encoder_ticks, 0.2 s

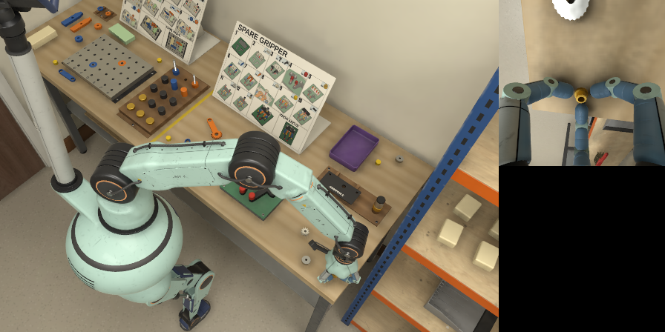R joints 64 57 77 10 43 -50, 239 -545 -2, 0 0 -100, 94 -35 0, 25, tips 0 -21 133, 18 10 133, -18 10 133. Torso joints 286. Base. Camera -305 -655 1322, 43 35 -83, 64 -77 0
2773,2701,2928,2157,2534,1479,25,0,-21,133,18,10,133,-18,10,133,286,0,0,2048

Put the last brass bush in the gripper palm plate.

2773,2701,2928,2157,2533,1478,23,0,-18,133,15,9,133,-15,8,133,286,0,0,2048
